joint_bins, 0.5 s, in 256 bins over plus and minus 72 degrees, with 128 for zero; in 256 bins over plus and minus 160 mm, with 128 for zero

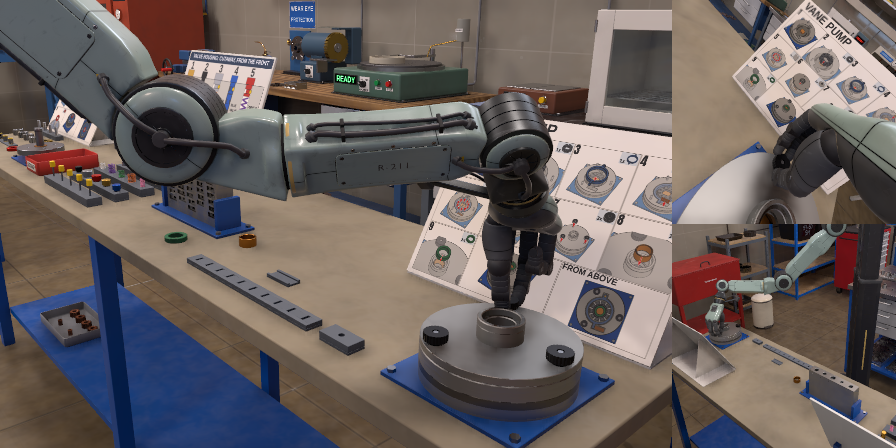R joints -10 39 56 32 -76 -62, 724 230 77, 0 0 -100, 35 94 0, 20, tips 17 32 148, 31 69 150, 8 73 150, -14 48 74. Torso joints 693. Base. Camera 622 -575 430, -14 94 -31, 99 15 0

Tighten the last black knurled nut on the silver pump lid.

120 112 157 93 143 200 9 130 128 128 128 129 128 128 127 127 128 129 124 128 128 128 128
